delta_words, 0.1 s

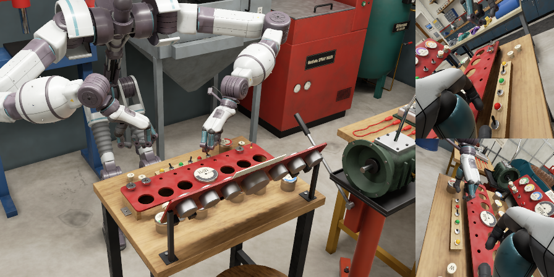R -215 826 1305, 0 100 0, 100 0 5, 15, tips 24 33 133, 26 83 136, 9 54 93. L 37 929 1470, -5 99 -10, 45 12 88, 18, tips 24 -31 133, 25 -84 135, 8 -55 92. Base. Camera 1806, 1 51 86, 100 -3 0

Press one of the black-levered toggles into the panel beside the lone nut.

R right 0 close 1t500500499i500499499m500501500 L left 3 down 5 away 1 tipaway 0 close 2t500499500i500501500m500500501 B500500500
